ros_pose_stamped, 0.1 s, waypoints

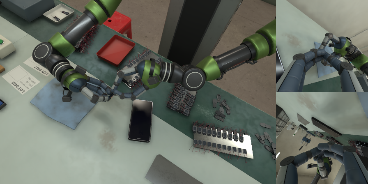R 404 -65 92, -29 87 -40, -66 -49 -57, 0, tips 0 -11 130, 12 -1 127, -12 11 132. L 383 -50 120, 77 -50 -38, -19 -76 62, 0, tips 0 9 145, 12 0 140, -12 -6 146. Camera 637 151 621, -49 -25 -84, -56 82 9
right_pose: {position: {x: 0.4035, y: -0.0648, z: 0.0917}, orientation: {x: -0.803, y: 0.237, z: 0.315, w: 0.447}}
right_gripper: {position: 0.0000}
right_thumb: {thumb_x: 0.0000, thumb_y: -0.0114, thumb_z: 0.1302}
right_index: {index_x: 0.0115, index_y: -0.0010, index_z: 0.1271}
right_middle: {middle_x: -0.0115, middle_y: 0.0107, middle_z: 0.1317}
left_pose: {position: {x: 0.3833, y: -0.0500, z: 0.1198}, orientation: {x: 0.829, y: 0.067, z: 0.440, w: 0.340}}
left_gripper: {position: 0.0000}
left_thumb: {thumb_x: 0.0000, thumb_y: 0.0089, thumb_z: 0.1454}
left_index: {index_x: 0.0115, index_y: 0.0002, index_z: 0.1401}
left_middle: {middle_x: -0.0115, middle_y: -0.0061, middle_z: 0.1458}

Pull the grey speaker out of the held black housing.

right_pose: {position: {x: 0.4035, y: -0.0632, z: 0.0908}, orientation: {x: -0.782, y: 0.222, z: 0.350, w: 0.465}}
right_gripper: {position: 0.0006}
right_thumb: {thumb_x: 0.0000, thumb_y: -0.0015, thumb_z: 0.1239}
right_index: {index_x: 0.0115, index_y: -0.0010, index_z: 0.1263}
right_middle: {middle_x: -0.0115, middle_y: -0.0045, middle_z: 0.1217}
left_pose: {position: {x: 0.3826, y: -0.0497, z: 0.1204}, orientation: {x: 0.828, y: 0.065, z: 0.438, w: 0.344}}
left_thumb: {thumb_x: 0.0000, thumb_y: 0.0077, thumb_z: 0.1448}
left_index: {index_x: 0.0115, index_y: 0.0006, index_z: 0.1401}
left_middle: {middle_x: -0.0115, middle_y: -0.0069, middle_z: 0.1463}
